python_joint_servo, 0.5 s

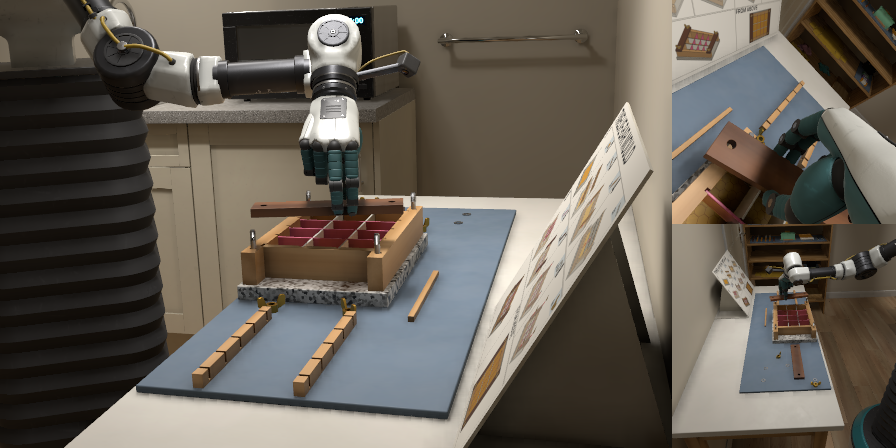R joints 20 44 66 3 -93 91, 370 -670 136, 0 0 -100, -32 -95 0, 34, tips 15 22 124, 24 71 125, 6 72 125, -10 42 56, -22 42 51. Torso joints 454. Base. Camera 83 -1760 387, 23 94 -24, 97 -25 -4
arm.servo_j([0.343, 0.762, 1.151, 0.055, -1.619, 1.587])
arm.gripper.move(0.034)
arm.move_thumb(0.015, 0.022, 0.124)
arm.move_index(0.024, 0.071, 0.125)
arm.move_middle(0.006, 0.072, 0.125)
arm.move_ring(-0.010, 0.042, 0.056)
arm.move_little(-0.022, 0.042, 0.051)
torso.move(0.454)
base.move(0.000, 0.000, 0.000)

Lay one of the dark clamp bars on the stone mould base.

arm.servo_j([0.396, 0.770, 1.000, 0.049, -1.632, 1.704])
arm.gripper.move(0.020)
arm.move_thumb(0.018, 0.049, 0.116)
arm.move_index(0.022, 0.057, 0.122)
arm.move_middle(0.005, 0.058, 0.120)
arm.move_little(-0.021, 0.041, 0.052)
